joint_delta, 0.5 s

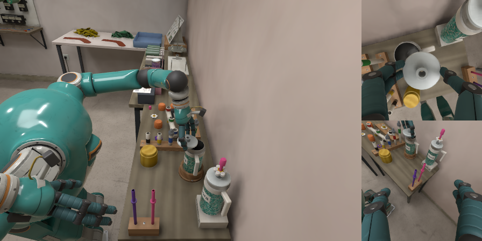R joints -28 59 122 142 -46 92 -97, 202 -360 305, 70 26 -67, 53 -81 25, 126, tips 0 -75 146, 12 74 147, -12 74 147. L joints 120 26 -55 81 -98 100 -40, 514 -105 216, 22 -16 -96, -51 -86 2, 69, tips 0 45 145, 12 -41 147, -12 -42 146. Torso joints 401. Base. Camera 293 -660 718, 26 78 -57, 96 -25 9

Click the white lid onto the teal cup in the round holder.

R500500500500500500500500 L472546504537498498490485t500466492i500528494m500530494 B500500500
